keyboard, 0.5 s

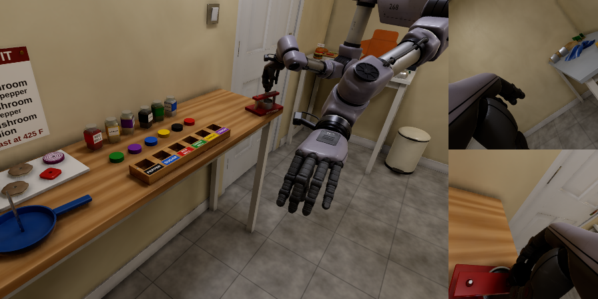R 231 404 1274, -1 100 -1, -21 0 98, 30, tips 13 24 124, 22 69 125, 5 69 125, -12 63 121, -32 65 110. L 152 322 386, -23 87 -43, 48 48 74, 96, tips 15 12 123, 26 -105 124, 5 -106 125, -16 -106 122, -40 -102 103. Base. Camera 1383, 4 51 86, 100 -8 0

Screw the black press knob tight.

R> r1 e2 x14
